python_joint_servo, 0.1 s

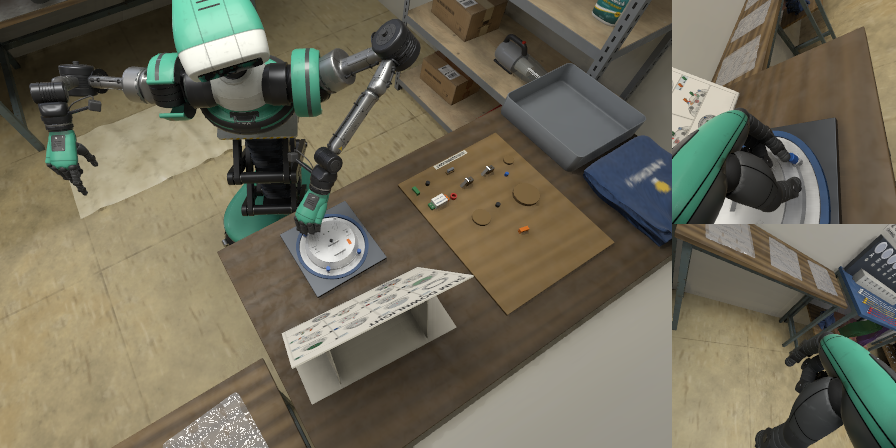R joints 122 105 -69 129 -85 87 -155, 397 -383 1013, 0 0 -100, 100 1 0, 55, tips 15 -1 125, 15 94 125, 6 43 74, -10 40 66, -22 39 60. L joints 0 130 9 132 93 -23 30, 477 196 857, 1 0 -100, -86 51 -1, 10, tips 15 -29 125, 15 -64 126, 6 -44 75, -10 -40 66, -21 -39 60. Torso joints 134. Base. Camera 1056 301 1870, -50 -2 -87, 1 100 -3
right.servo_j([2.134, 1.836, -1.205, 2.259, -1.487, 1.519, -2.709])
right.gripper.move(0.055)
right.move_thumb(0.015, -0.001, 0.125)
right.move_index(0.015, 0.094, 0.125)
right.move_middle(0.006, 0.043, 0.074)
right.move_ring(-0.010, 0.040, 0.066)
right.move_little(-0.022, 0.039, 0.060)
left.servo_j([0.006, 2.272, 0.158, 2.306, 1.631, -0.396, 0.527])
left.gripper.move(0.010)
left.move_thumb(0.015, -0.029, 0.125)
left.move_index(0.015, -0.064, 0.126)
left.move_middle(0.006, -0.044, 0.075)
left.move_ring(-0.010, -0.040, 0.066)
left.move_little(-0.021, -0.039, 0.060)
torso.move(0.134)
base.move(0.000, 0.000, 0.000)

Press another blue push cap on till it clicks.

right.servo_j([2.132, 1.831, -1.205, 2.256, -1.489, 1.519, -2.707])
right.gripper.move(0.054)
right.move_index(0.015, 0.094, 0.126)
right.move_middle(0.006, 0.043, 0.075)
right.move_ring(-0.010, 0.040, 0.067)
right.move_little(-0.021, 0.039, 0.060)
left.servo_j([-0.025, 2.286, 0.155, 2.303, 1.591, -0.377, 0.563])
left.move_little(-0.021, -0.039, 0.059)
